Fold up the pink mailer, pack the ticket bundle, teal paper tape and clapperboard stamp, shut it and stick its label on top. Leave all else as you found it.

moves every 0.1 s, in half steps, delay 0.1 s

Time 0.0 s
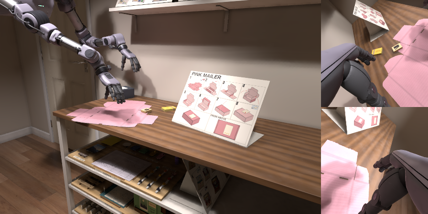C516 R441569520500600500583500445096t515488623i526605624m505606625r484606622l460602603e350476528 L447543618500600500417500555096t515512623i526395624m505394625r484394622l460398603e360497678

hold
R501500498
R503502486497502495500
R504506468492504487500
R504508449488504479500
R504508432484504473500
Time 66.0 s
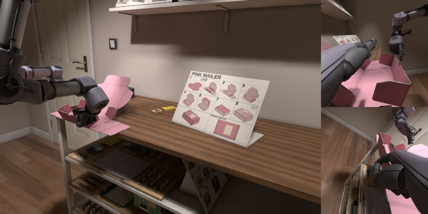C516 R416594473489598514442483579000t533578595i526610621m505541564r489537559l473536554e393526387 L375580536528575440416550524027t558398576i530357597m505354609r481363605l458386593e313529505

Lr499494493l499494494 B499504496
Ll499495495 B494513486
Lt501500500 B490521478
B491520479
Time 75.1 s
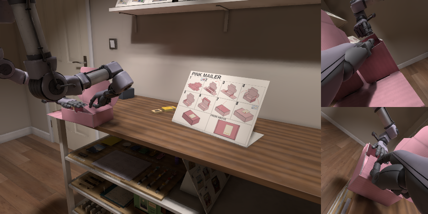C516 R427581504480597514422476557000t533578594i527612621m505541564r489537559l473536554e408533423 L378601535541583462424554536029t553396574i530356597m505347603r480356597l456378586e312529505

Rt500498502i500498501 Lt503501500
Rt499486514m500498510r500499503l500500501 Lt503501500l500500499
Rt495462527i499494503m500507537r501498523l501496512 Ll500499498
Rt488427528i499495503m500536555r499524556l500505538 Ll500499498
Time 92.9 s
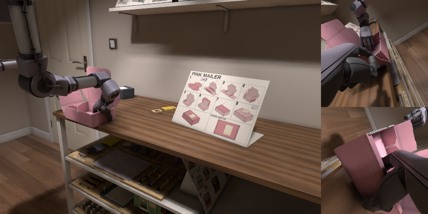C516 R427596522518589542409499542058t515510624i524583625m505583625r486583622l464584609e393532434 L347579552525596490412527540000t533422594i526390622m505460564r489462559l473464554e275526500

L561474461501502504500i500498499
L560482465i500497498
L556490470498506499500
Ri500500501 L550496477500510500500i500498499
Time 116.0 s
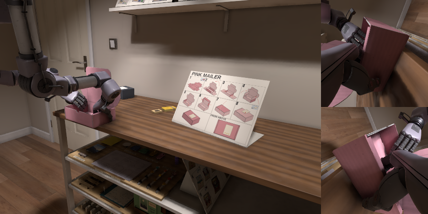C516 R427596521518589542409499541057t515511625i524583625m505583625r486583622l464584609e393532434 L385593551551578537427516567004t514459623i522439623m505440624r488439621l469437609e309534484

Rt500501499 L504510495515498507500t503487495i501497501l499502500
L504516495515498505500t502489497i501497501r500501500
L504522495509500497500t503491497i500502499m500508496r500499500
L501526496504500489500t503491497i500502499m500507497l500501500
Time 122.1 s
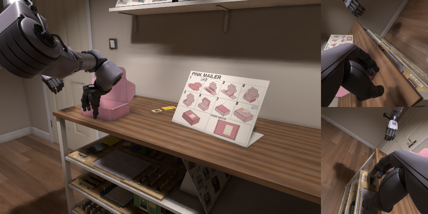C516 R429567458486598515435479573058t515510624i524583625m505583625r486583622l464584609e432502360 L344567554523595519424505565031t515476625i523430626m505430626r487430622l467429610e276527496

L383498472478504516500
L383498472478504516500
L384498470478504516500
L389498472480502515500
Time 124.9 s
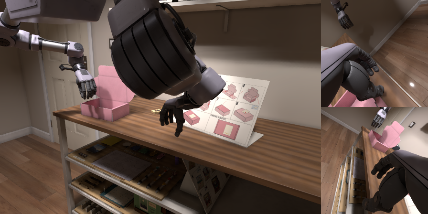C516 R516567415489598518448479583058t515510624i524583625m505583625r486583622l464584609e502502319 L409567521505600495438507578031t515476625i523430626m505430626r487430622l467429610e335491499

B522436481
B520439482
B520441483
B518447485
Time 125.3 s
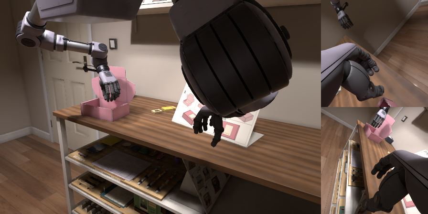C516 R539567401490598518452479585058t515510624i524583625m505583625r486583622l464584609e518502307 L438567511504600495442507581031t515476625i523430626m505430626r487430622l467429610e359491494

B517452486
B515457487
B513463489
B510470491
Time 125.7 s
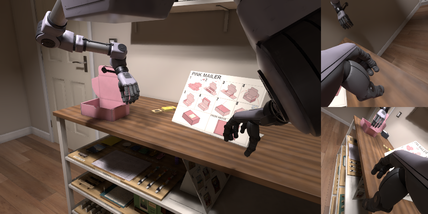C516 R558567387490598519456479587058t515510624i524583625m505583625r486583622l464584609e534502294 L461567502504600494445507583031t515476625i523430626m505430626r487430622l467429610e383491487

B508476493
B506483495
B504490497
B503497499
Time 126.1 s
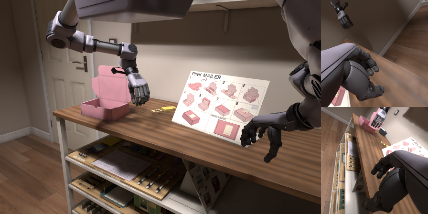C516 R567567381491598519457479588058t515510624i524583625m505583625r486583622l464584609e542502287 L472567497504600494447507584031t515476625i523430626m505430626r487430622l467429610e395491484

B510503500
B523507500
B538510500
B548512500
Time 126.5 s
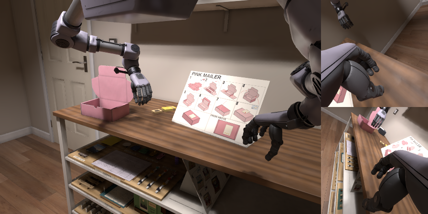C516 R570567386491598519458479588058t515510624i524583625m505583625r486583622l464584609e545502290 L476567503504600494447507584031t515476625i523430626m505430626r487430622l467429610e399491487

B555514500
B558515500
B558515500
B552514500
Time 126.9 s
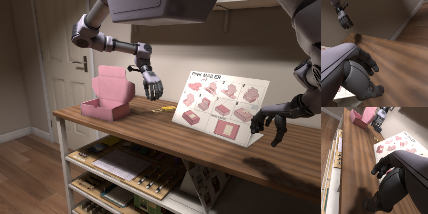C516 R584567407491598519458479588058t515510624i524583625m505583625r486583622l464584609e558502310 L490566524504600494447507584031t515476625i523430626m505430626r487430622l467429610e412491507

B544512500
B533509499
B519505499
hold
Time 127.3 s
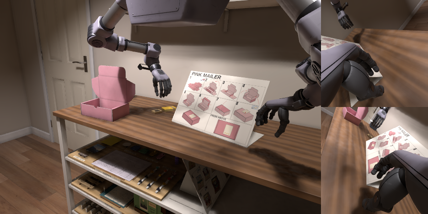C516 R595567422491598519458479588058t515510624i524583625m505583625r486583622l464584609e569502326 L501566539504600494447507585031t515476625i523430626m505430626r487430622l467429610e423491524

hold
hold
hold
hold
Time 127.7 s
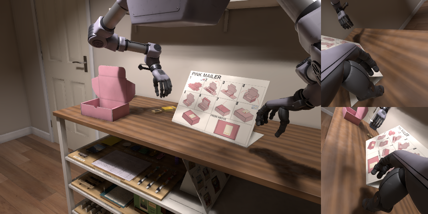C516 R594567422491598519458479588058t515510624i524583625m505583625r486583622l464584609e570502327 L500567538504600494447507585031t515476625i523430626m505430626r487430622l467429610e424491525

hold
L513516538502504501500t500502500i500498500m500498500r500498500l500498500
L527530576504508501500t500506500i501494500m500494500r499494500l499494500
L538536588504510501500t500509500i501491500m500491500r499491500l498491500
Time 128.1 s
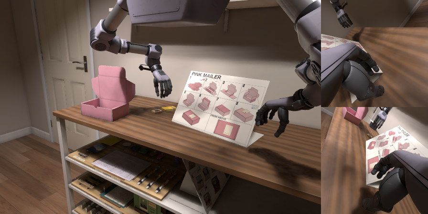C516 R594567422491598519458479588058t515510624i524583625m505583625r486583622l464584609e570502327 L502569544504600495449506586033t515477625i523429626m505429626r487429622l467428610e427495524

L536536588505510504500t500511500i501490500m500490500r499489500l498490500
L536538590505510504500t500511500i501489500m500489500r499489500l498491500
L536538590505510504500t500511500i501489500m500489500r499489500l498490499
L536538590507510504500t500508500
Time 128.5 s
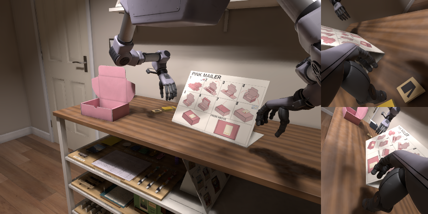C516 R594567422491598519458479588058t515510624i524583625m505583625r486583622l464584609e570502327 L509577563502600497455504589059t515490625i524416626m505416626r486415622l464415610e450513524

L532532580507510504500
L523520550
L509506518
L499502502501502503500
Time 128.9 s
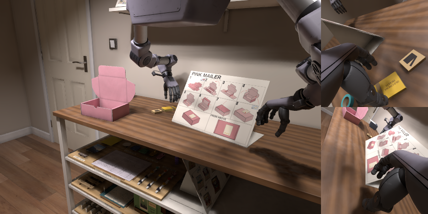C516 R595567422491598519458479588058t515510624i524583625m505583625r486583622l464584609e570502327 L515582577500600499460501591071t515496625i524410626m505410626r485410622l463410609e476515531

hold
L502500501
L500504500
L504528499502498501500
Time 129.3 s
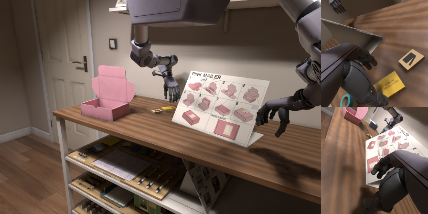C516 R595567422491598519458479588058t515510624i524583625m505583625r486583622l464584609e570502327 L515583577500600500460500592071t515497625i524410626m505410626r485410622l463410609e476515531

L512550502
L510552501
L506544502501498498500
L501536503
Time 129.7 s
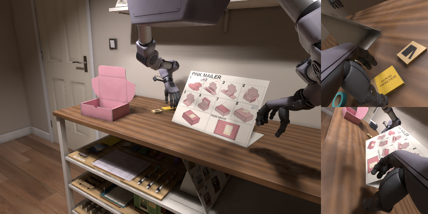C516 R595567422491598519458479588058t515510624i524583625m505583625r486583622l464584609e570502327 L516593577500600500459500591071t515496625i524410626m505410626r485410622l463410609e485514532

L500532500502500501500
L502520501
hold
hold
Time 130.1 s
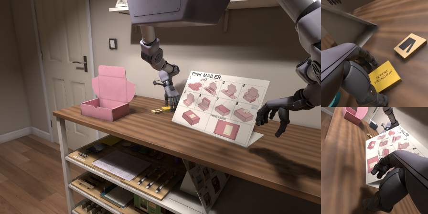C516 R595567422491598519458479588058t515510624i524583625m505583625r486583622l464584609e570502327 L517597577500600501459500591071t515496625i524410626m505410626r485410622l463410609e489513533

hold
Lt500499500i500501500m500501500r500501500l500501500
Lt500496500i500504500m500505500r500504500l501504501
Ll501505501
Lt500496500i500504500m500505500r500504500l501506500
Lt500496500i500504500m500505500r500504500
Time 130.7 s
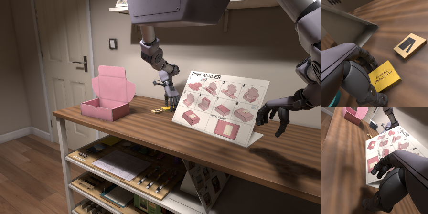C516 R595567422491598519458479588058t515510624i524583625m505583625r486583622l464584609e570502327 L517597577500600501459499591065t515494625i524413626m505413626r486413622l464414610e489513533

Li500504500m500505500r500504500l501503500
Lt500497500i500505500m500505500r500505500l501505500
Lt500496500i500505500m500505500r500505500l501505500
Lt500496500i500505500m500505500r500505500l501504500
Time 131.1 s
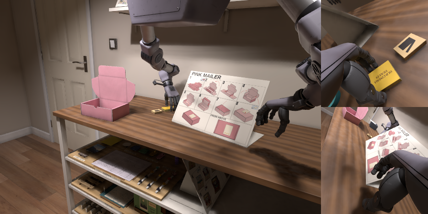C516 R595567422491598519458479588058t515510624i524583625m505583625r486583622l464584609e570502327 L516597577500600501459499591056t515490625i524418626m505418626r486418622l465419610e489513533

Lt500496500i500505500m500506500r500505500l501505500
Lt500496500i499505500m500506500r500506500l501505500
Lt500501500i499505500m500506500r500506500l501504500
Lt500496499i500501499m500501499r500505500l501503500
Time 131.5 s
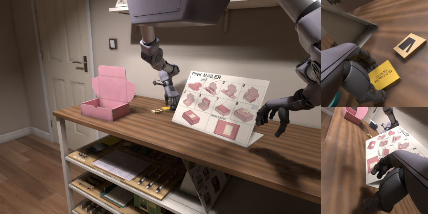C516 R595567422491598519458479588058t515510624i524583625m505583625r486583622l464584609e570502327 L517597577500600501459499591048t515487625i523424626m505424626r487424622l466426609e489513533

Lt501490499i500502499r500501499
Lt501483498i500504499m500500499r500502499
Lt501485498m500502499
Lt500486498i499508499m500505499r500502500l500501500
